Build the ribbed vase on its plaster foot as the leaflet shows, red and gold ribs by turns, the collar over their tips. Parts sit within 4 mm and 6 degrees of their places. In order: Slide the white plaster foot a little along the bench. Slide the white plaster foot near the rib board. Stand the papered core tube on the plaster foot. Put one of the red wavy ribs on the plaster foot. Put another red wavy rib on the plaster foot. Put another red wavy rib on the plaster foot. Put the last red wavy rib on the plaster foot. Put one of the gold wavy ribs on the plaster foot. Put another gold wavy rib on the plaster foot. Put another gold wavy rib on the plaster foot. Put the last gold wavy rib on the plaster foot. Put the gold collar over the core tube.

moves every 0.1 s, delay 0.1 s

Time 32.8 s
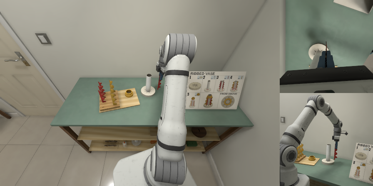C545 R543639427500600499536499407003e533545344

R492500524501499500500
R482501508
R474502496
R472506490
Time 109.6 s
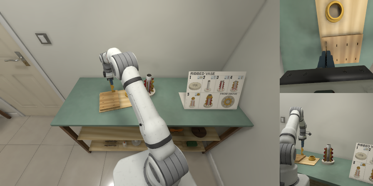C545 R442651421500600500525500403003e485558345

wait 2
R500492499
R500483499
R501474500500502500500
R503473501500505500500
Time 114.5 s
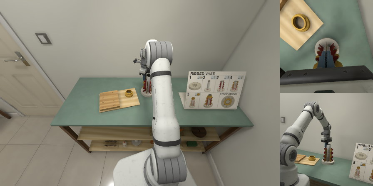C545 R510649432500600500540500592003e518549348

R500509500
R500505500
hold
hold
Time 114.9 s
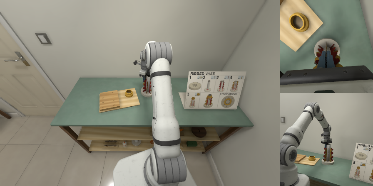C545 R510652432500600500540500592003e518550349

R500502500499500500511
hold
hold
hold
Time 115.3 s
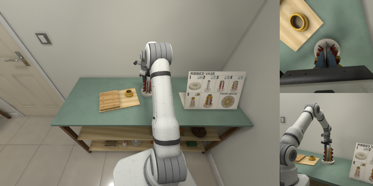C545 R510653432500600499540500592014e518550349

hold
hold
hold
R500493499
R500485499
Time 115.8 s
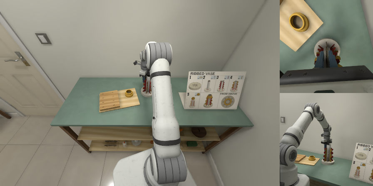C545 R510652432500600499540500592014e518550348

R500473500
R500465500
R500463500
R501468499
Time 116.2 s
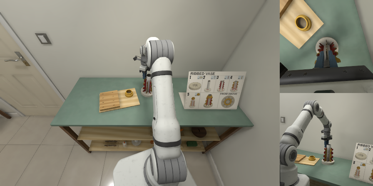C545 R510639432500600500540500592014e518546345

R500477499
R500486500
R500493500
hold
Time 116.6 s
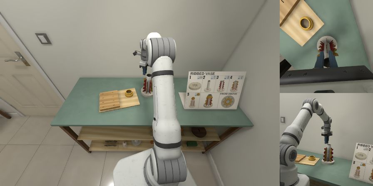C545 R510632432500600500540500592014e519544343

hold
hold
R496499497503503502540
R491498493507505505540
R483496486512509509540
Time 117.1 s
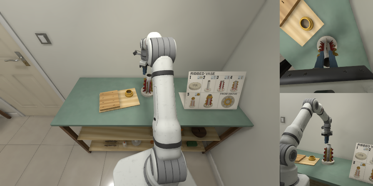C546 R509632431498600502542499591014e519541340

R477495481516513513540
R473499478518516517540
R472505477518516519540
R476513480515513517533
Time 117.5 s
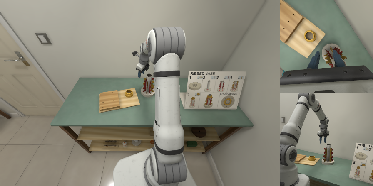C545 R500631424481595527560489579049e519529324

R481518484512510514500
R486519489509508511500
R490518492506506508500
R493516494505504506500
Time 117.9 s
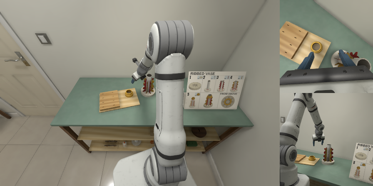C545 R492638417470584545572489568078e519527320

R494514495504503505500
R494513495503503505500
R494513496503502505500
R494513496503502505500
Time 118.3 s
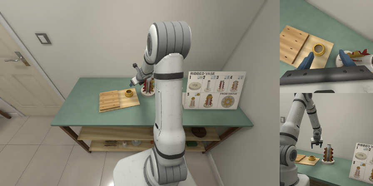C545 R489644415466579551576491564078e518528323

R494513495504503506500
R492516494504503507500
R492519493505504507500
R491522493505504508500
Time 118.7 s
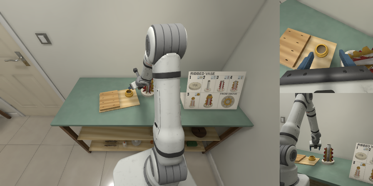C545 R487651412462574556579495561078e517531327

R490523492506505509500
R492518494505504507500
R495512496503502505500
R498505497502501503500
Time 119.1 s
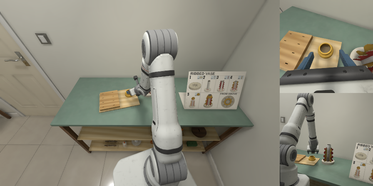C545 R483659409458565563583499556078e514536333

hold
hold
hold
R497505505
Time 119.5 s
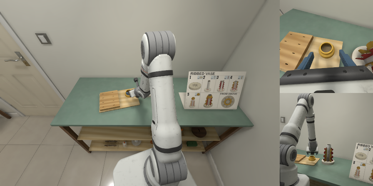C545 R483660409457564564583500555078e514536334

R493510510
R489515515
R487517517
R487518518
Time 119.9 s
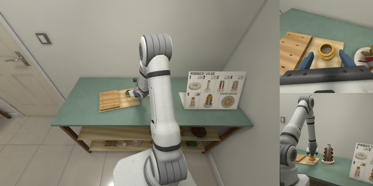C545 R479665413457564564583500555078e511542340

R489517517
R492513513
R494509509
R496504505
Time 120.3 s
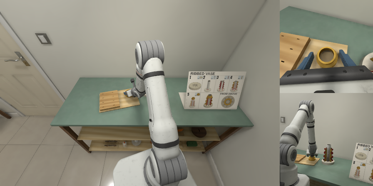C545 R475671420457564564583500555078e508548345

hold
hold
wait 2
R500500500500500500496
hold
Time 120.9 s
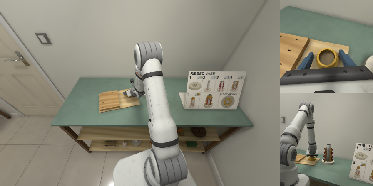C545 R475672421457564564583500555078e508548346

hold
R500500500500500500496
hold
R501500500500500500496
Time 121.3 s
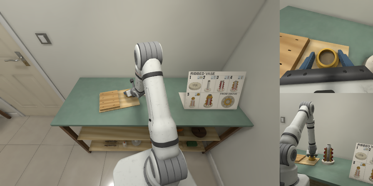C545 R475672421457564564583500555070e508548346

hold
R500499500500500500496
hold
R500499500500500500496
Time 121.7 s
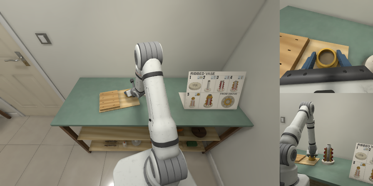C545 R475672421457564564583500555062e508548346

R500500500
R500500500500500500496
hold
R500500500500500500496
hold
R500500500500500500506
hold
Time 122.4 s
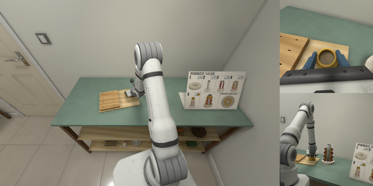C545 R475672421458564564583500555057e508548346

hold
R500491499
R501481500
R503466500
R508455501
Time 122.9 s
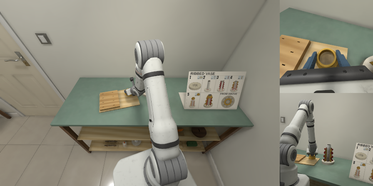C545 R475665421458564564583500555057e510543341

R517446503499501500500
R526444505499503500500
R534443507500504500500
R537444507500504499500
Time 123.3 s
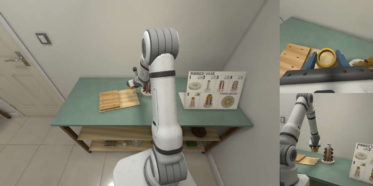C545 R485642423460564565585500552057e517530326

R540446508500504499500
R542452509500505500500
R546466510500505500500
R548481510500505500500
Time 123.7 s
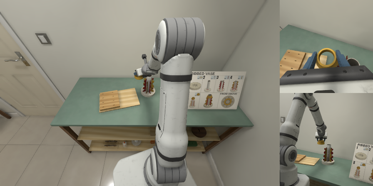C545 R503622427464564568588500547057e525524315

R544493510500505500500
R536501509500504500500
R522507506500503500500
R511510503
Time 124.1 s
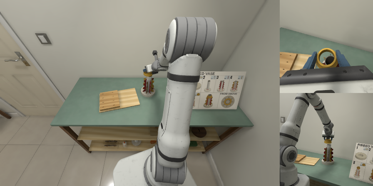C545 R518622430468564570591500542057e529525316

R503508500
hold
hold
hold
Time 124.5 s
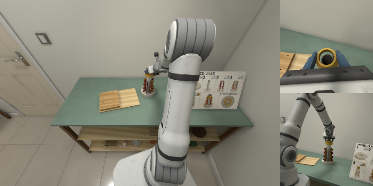C545 R518624430468564570591500541057e530525318

R500504502
R500508503
R500513502
R500515500
R500515500
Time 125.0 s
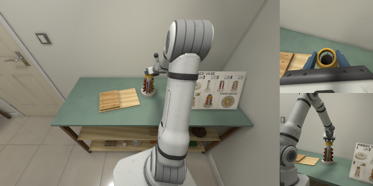C545 R518628431468564570591500541057e530527321

R500513500
R500513500
R500512500
R500511500
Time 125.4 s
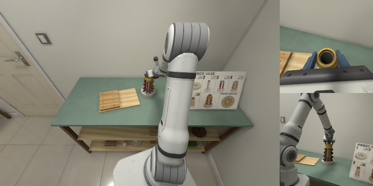C545 R518634431468564570591500541057e530529324

R500509500
hold
hold
R500504500
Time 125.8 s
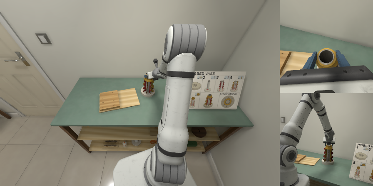C545 R518636431468564570591500541057e531530326

hold
hold
R500504500499500499521
hold
hold
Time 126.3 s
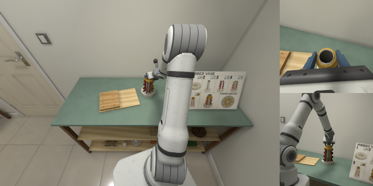C545 R518636431468564570591500541057e531530326

hold
hold
hold
hold
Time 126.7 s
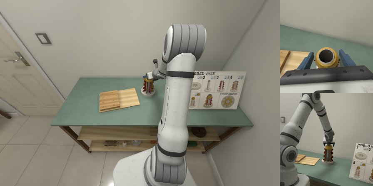C545 R518637431469564570591500541078e531530326

hold
R502493495
R505485489
R508475481
R511469476
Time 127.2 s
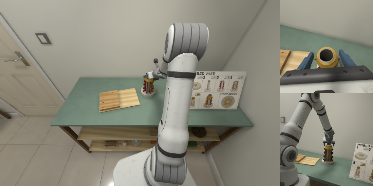C545 R520633428469564570591500541078e531526320

R512465473
R512464473
R511466474
R510470477
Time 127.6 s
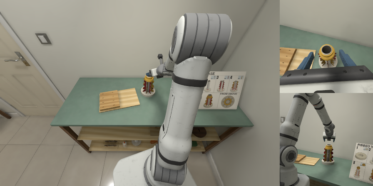C545 R525618417469564570591500541078e531519303

R508478483
R505486489
R502494495
hold
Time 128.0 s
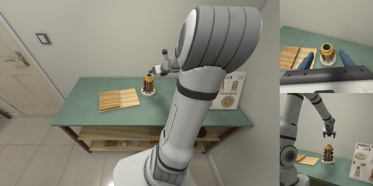C545 R527610411469564570591500541078e530517295

hold
R500500501
hold
hold
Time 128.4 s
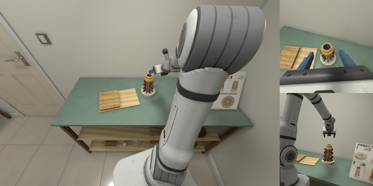C545 R528610411469564570591500541078e530517295

hold
hold
hold
hold
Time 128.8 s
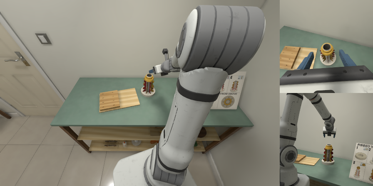C545 R527610411469564570591500541078e530517295

done
